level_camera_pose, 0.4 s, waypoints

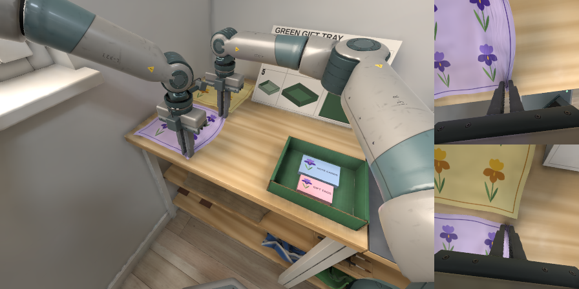R 25 433 605, 0 100 0, 88 0 -48, 11. L -93 433 398, 0 100 0, 88 0 -48, 11. Base. Head -10 45. Camera 446, 0 71 71, 100 0 0
R506608401500600500588500452011 L477608350500600500588500452011 B500500500 E500500

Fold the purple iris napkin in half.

R506609401500600500588500452005 L477609349500600500588500452006
